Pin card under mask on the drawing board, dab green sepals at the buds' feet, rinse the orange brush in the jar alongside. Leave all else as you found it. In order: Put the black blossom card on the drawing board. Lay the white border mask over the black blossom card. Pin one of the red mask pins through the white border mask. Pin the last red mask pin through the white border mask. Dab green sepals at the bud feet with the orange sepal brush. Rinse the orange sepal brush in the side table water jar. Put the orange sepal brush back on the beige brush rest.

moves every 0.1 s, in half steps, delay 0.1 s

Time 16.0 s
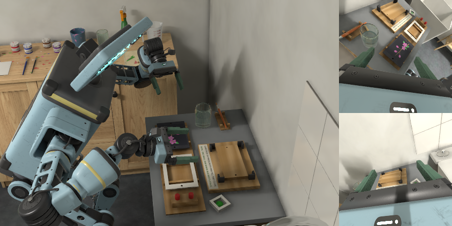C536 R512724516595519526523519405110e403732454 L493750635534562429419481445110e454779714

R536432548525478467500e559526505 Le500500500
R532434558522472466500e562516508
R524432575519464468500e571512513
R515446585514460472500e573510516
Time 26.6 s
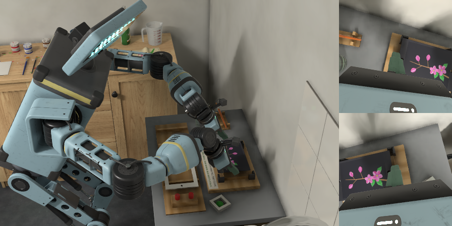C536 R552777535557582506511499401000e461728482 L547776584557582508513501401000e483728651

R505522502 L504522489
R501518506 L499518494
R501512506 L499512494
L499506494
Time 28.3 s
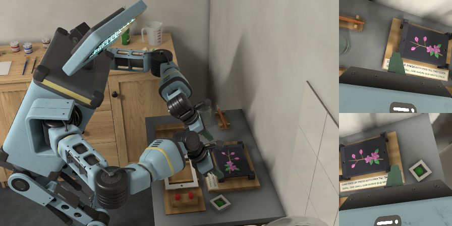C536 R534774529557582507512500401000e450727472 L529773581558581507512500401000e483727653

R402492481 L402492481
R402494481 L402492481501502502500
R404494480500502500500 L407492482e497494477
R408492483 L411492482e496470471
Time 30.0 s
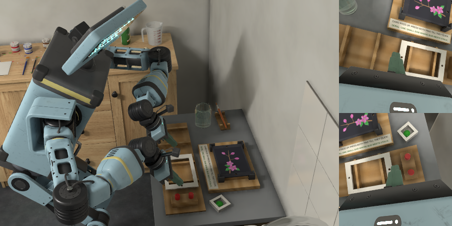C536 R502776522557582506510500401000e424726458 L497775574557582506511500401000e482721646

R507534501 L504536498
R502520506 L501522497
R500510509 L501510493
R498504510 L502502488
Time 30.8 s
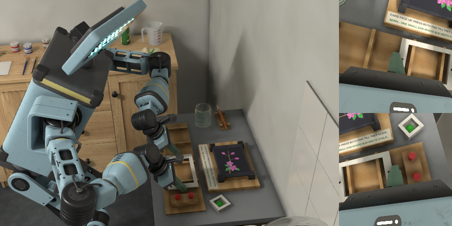C536 R504784524557582505510499400000e427729459 L499783573557582507511501401000e481725644

R501480506 L502478495
R508460508 L507460497
R524456511 L524456500
R548462516e539486514 L548462505
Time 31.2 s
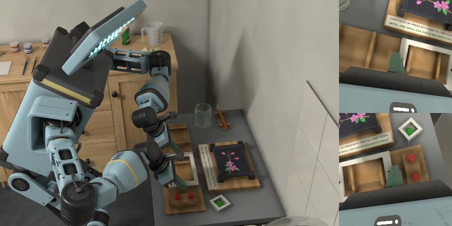C536 R504780524557582505510499400000e428728459 L499779573557582507511501401000e482723645

R574472520e559490527 L576472510
R594482525e569498533 L595482513
R603490525e572502541 L602488515497502499500
R605494526e573500547 L605494516
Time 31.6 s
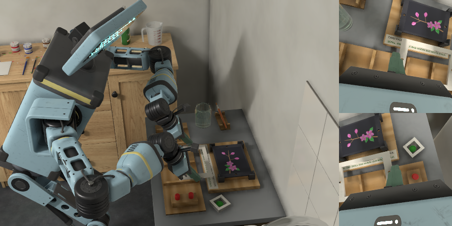C536 R519774527557582505510499400000e439726464 L514773576557582508511501401000e482720649

R603500527e571502552 L603500516497502499500
R596502526e564506553 L598502514
R574502520e546504541 L576502510
R548502516e530500528 L548502505
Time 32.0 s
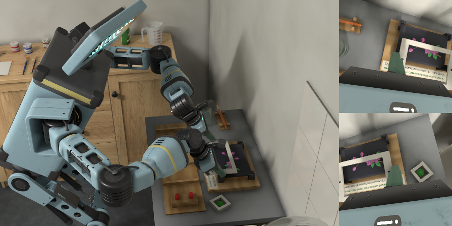C536 R542774531557582505510499400000e454727475 L537773580556582507511501401000e483721650

R526498510 L523500499
hold
R502498506 L502498495
hold
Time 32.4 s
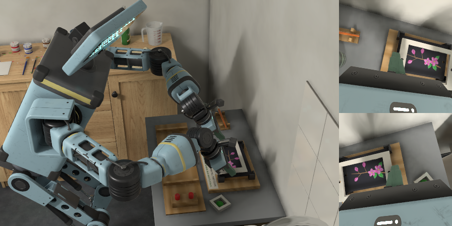C536 R549774532557582505510499400000e458727479 L543774581557582507511501401000e483722649

hold
L498500494
R501500506 L500500496
R514504511 L513504499
R526510515 L524508505
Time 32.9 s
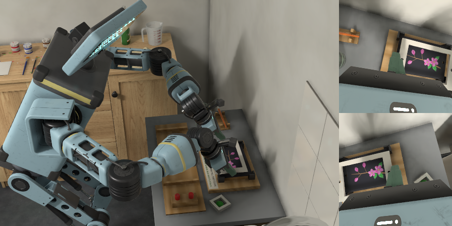C536 R549774532557582505510499400000e459727479 L544774582557582507511501401000e483722649

R526516515503498501500 L521516504
R518520512 L515520500
R508518508 L507518497
R501514506 L500514496
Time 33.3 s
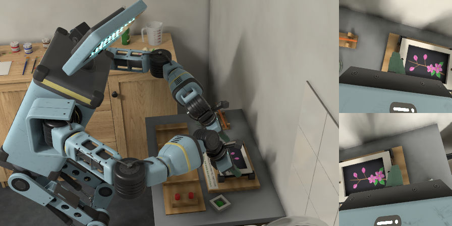C536 R554778534557582505510500400000e462729483 L549777583557582507511501401000e482724648

R500508504
R501502506502498499500
hold
hold
R500500500 L499498503
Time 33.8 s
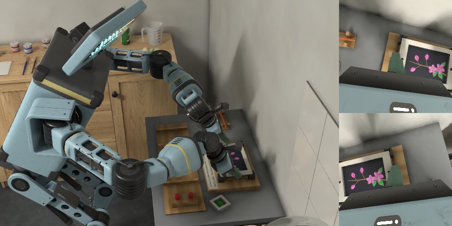C536 R554780534557582505510500401000e462730483 L549779583557582507511501401000e482725648

R499498494 L497492508
R500488491 L497474512
R499478494500500500536 L495458518500500500540
R495474493500502500500 L485450535500504500540
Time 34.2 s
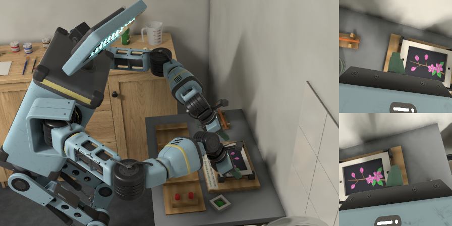C536 R554778533557582506511500401000e461730483 L548775585557582506510500401000e483724651

R485476491 L476446554500506500540
R470482487500504500500 L470442567498508501540e501458587
R457490482500508500500 L467440571498508501527
R443496475500510500500 L466440572501510502500
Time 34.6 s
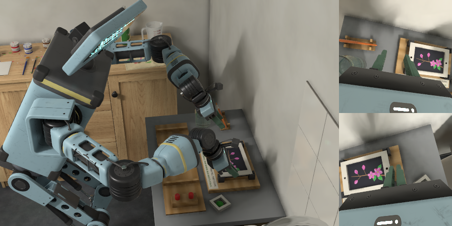C536 R549774530557582505508500400014e459728480 L543762597558582503505500400055e483716666

R435496471500512500500 L465444574501510502500
R433496470500512500500e455492463 L463450579500510500500
R431496471500512500500e454488463 L460456585500510500500
R432494473500512500500 L459466586501510502500
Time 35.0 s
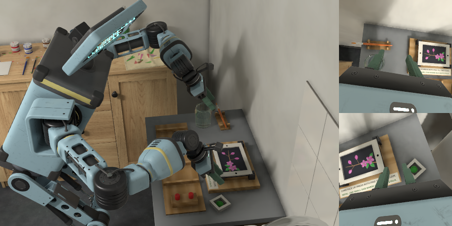C536 R535773524558582500499500400036e449727471 L535751614558582498498500400060e479710686

R431496471499512503500 L459474587501510502500e454492596
R433494470501510502500 L460484589500512500500e447492593
R433496472500510500500 L458494590501512502500
R438496472498510501500 L458500588501510502500
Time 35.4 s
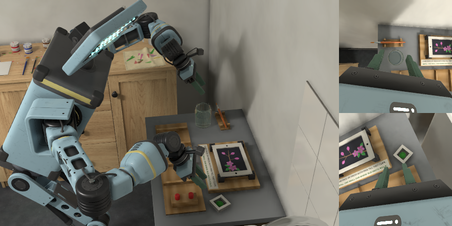C536 R520772518557582495491501400036e438725464 L526746634557582494489500401060e469707707

R446498476498510501500 L461500582500510500500
R460498483500508500500 L469502564500508500500
R476498491 L480502544501506502500
R489500494501502502500 L492502521
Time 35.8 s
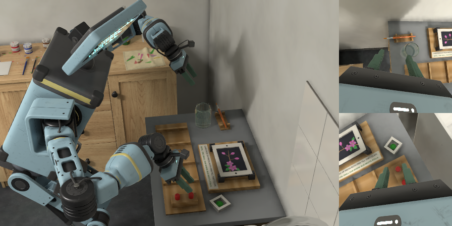C536 R509771514557581491484500401036e428725459 L518746650557582490482500402060e456711725

hold
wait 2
R500500500
hold
R502502499
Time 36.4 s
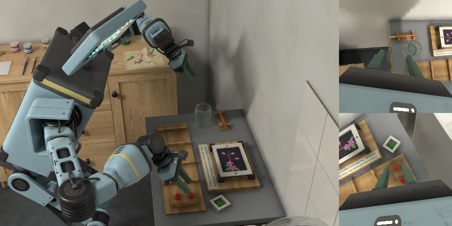C536 R508771513557582491484500401036e427725459 L518746652556582490481500402060e453711727

R506512499
R513524499
R514532498
R511534500
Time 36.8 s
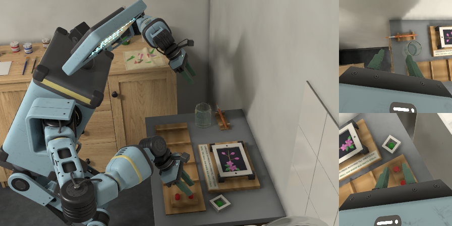C536 R510774513557582491484500401036e428725459 L518746652556582490481500402060e453711727

R506530499
R502522499
R500512500
R500504500
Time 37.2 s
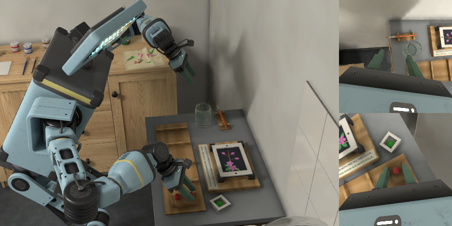C536 R511780513557582491484500401036e429728460 L518746652556582490481500402060e453711727

hold
R500500500500500500464
hold
hold
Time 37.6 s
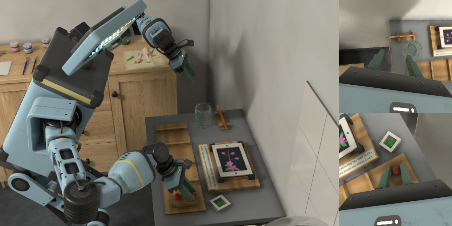C536 R511781513557582491484500401019e429728460 L518746652556582490481500402060e453711727

hold
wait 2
R500480500
R503460501
R509456505500498500500
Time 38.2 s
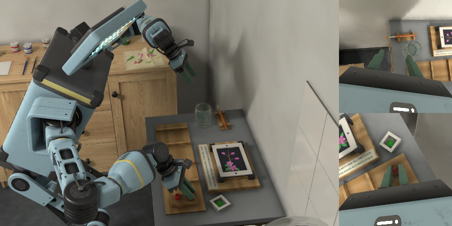C536 R511779513557582491484500401016e429727460 L518746652556582490481500402060e453711727

R521464513500496500500
R546476530500492500500e546488519
R570488546500488500500 L500502500
R584492553500484500500
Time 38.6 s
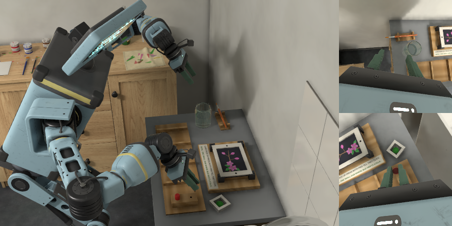C536 R517771516557582493487500401016e434725462 L517746651556582490481500402060e453711727

R591492559500484500500
R591492559499484498500
R589492559499482498500
R582494554502484499500e562496558 L500500500
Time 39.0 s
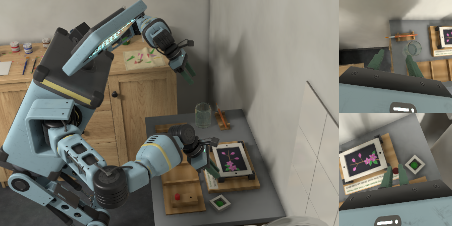C536 R536769528557582499499500400016e451725473 L518746652556582490481500402060e453711727

R572496545502488499500e552496554
R547504528499492498500e530500533
R522514515499496498500
R507512506500498500500
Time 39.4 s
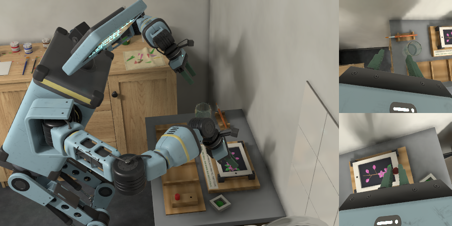C536 R551769538557582505509500400016e462725484 L518746652556582490481500402060e453711727

R503504501
hold
hold
R506510499
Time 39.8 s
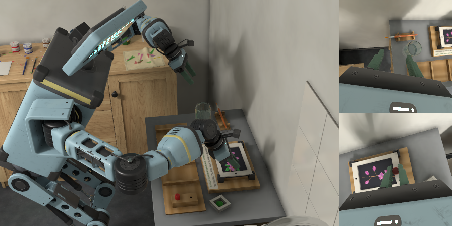C536 R552770539557582505510500400016e463726484 L518746651556582490481500402060e453711727

R511518500
R507522501
R503520501
R500518500
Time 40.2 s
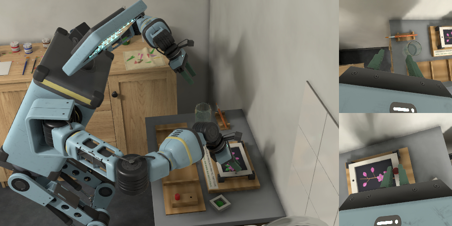C536 R554774539557582505510500400016e464727485 L518746652556582490481500402060e453711727

R499516498
R499516498
hold
hold
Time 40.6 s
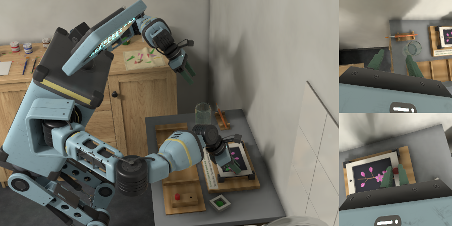C536 R553776539557582505510500400016e464728485 L517746651556582490481500402060e453711727

hold
R500516500
R500526500
R500534500
R502540499
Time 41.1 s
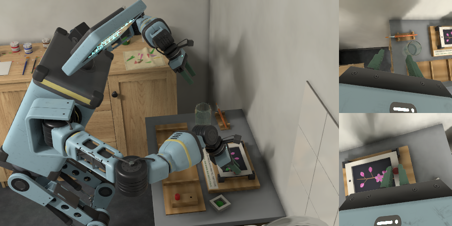C536 R553777539558581505509500400016e464729485 L517746652556582490481500402060e453711727

R502540499
R500530500
R500518500
R500504500
